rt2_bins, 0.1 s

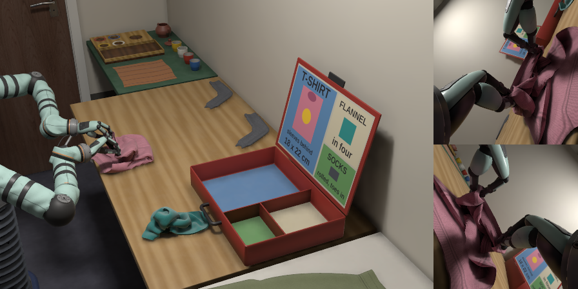R 584 -75 843, 74 0 -67, 61 41 68, 0, tips 11 43 103, 19 39 105, 3 37 105. L 586 47 845, 74 0 -67, -61 42 -68, 0, tips 13 -29 105, 18 -42 105, 3 -40 106. Base. Camera 272 -1792 1882, 32 80 -51, 92 -38 -2

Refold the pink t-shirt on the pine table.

0 122 128 125 128 122 128 255 128 128 128 128 128 128 128 128 128 122 128 125 128 121 129 254 128 128 128 128 128 128 128 128 128 128 128 128
